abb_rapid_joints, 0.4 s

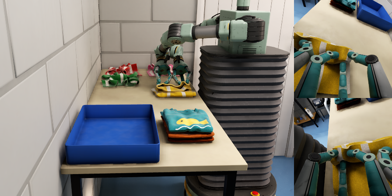R joints 71 44 -104 130 -118 29 -60, 318 11 64, -7 81 -58, 71 -37 -60, 26, tips 0 -22 146, 18 10 146, -18 11 146. L joints 87 -23 -124 64 -148 150 70, 438 3 65, 6 81 -58, 66 40 64, 26, tips 0 22 146, 18 -10 146, -18 -10 146. Torso joints 327. Base. Camera 600 1597 506, -5 -95 -31, -100 5 1
T_ROB_R: MoveAbsJ [71.0,43.7,-104.1,129.6,-117.6,28.9,-60.0], vmax, fine, tool0;
T_ROB_R: g_MoveTo 26.2;
T_ROB_R: Set_thumb [0.0,-22.0,145.9];
T_ROB_R: Set_index [17.6,10.1,145.7];
T_ROB_R: Set_middle [-18.1,10.6,145.7];
T_ROB_L: MoveAbsJ [87.1,-22.9,-124.0,63.9,-147.9,150.0,70.1], vmax, fine, tool0;
T_ROB_L: g_MoveTo 26.0;
T_ROB_L: Set_thumb [0.0,22.1,145.9];
T_ROB_L: Set_index [18.0,-9.8,145.7];
T_ROB_L: Set_middle [-17.5,-10.4,145.5];
Set_torso [327.5];
Set_base [0.0,0.0,0.0];

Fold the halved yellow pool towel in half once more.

T_ROB_R: MoveAbsJ [70.3,44.3,-103.4,131.4,-120.2,30.1,-58.1], vmax, fine, tool0;
T_ROB_R: g_MoveTo 38.5;
T_ROB_R: Set_thumb [0.0,-25.6,147.4];
T_ROB_R: Set_index [26.9,15.4,147.5];
T_ROB_R: Set_middle [-21.5,12.4,146.4];
T_ROB_L: MoveAbsJ [87.6,-23.4,-124.4,62.1,-147.4,149.5,68.5], vmax, fine, tool0;
T_ROB_L: g_MoveTo 37.3;
T_ROB_L: Set_thumb [0.0,24.5,146.5];
T_ROB_L: Set_index [25.5,-15.7,147.5];
T_ROB_L: Set_middle [-22.5,-13.4,147.5];
